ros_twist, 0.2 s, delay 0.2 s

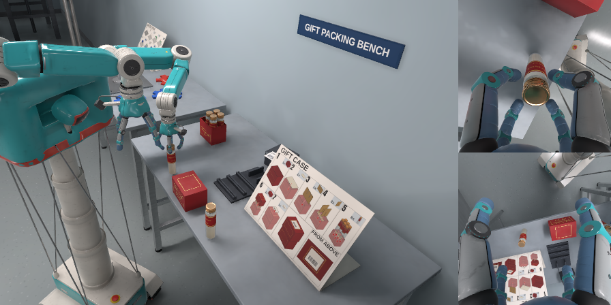R 468 -37 416, 0 0 -100, 0 100 0, 126, tips 0 -73 123, 72 0 123, 0 72 123, -72 0 123. L 314 294 142, 1 0 -100, 57 -82 0, 52, tips 0 33 123, 33 0 124, 0 -32 123, -32 0 123. Base. Camera 1082 -638 916, -38 74 -56, 88 48 4

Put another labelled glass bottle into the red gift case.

right_twist: {linear: {x: 0.000, y: 0.000, z: 0.000}, angular: {x: 0.00, y: 0.00, z: 0.00}}
right_gripper: {position: 0.126}
right_thumb: {thumb_x: 0.000, thumb_y: 0.000, thumb_z: 0.000}
right_index: {index_x: 0.000, index_y: 0.000, index_z: 0.000}
right_middle: {middle_x: 0.000, middle_y: 0.000, middle_z: 0.000}
right_ring: {ring_x: 0.000, ring_y: 0.000, ring_z: 0.000}
left_twist: {linear: {x: 0.000, y: 0.000, z: 0.000}, angular: {x: 0.00, y: 0.00, z: 0.00}}
left_gripper: {position: 0.042}
left_thumb: {thumb_x: 0.000, thumb_y: -0.017, thumb_z: 0.000}
left_index: {index_x: -0.020, index_y: 0.000, index_z: 0.000}
left_middle: {middle_x: 0.000, middle_y: 0.013, middle_z: 0.000}
left_ring: {ring_x: 0.013, ring_y: 0.000, ring_z: 0.000}
cmd_vel: {linear: {x: 0.000, y: 0.000}, angular: {z: 0.00}}
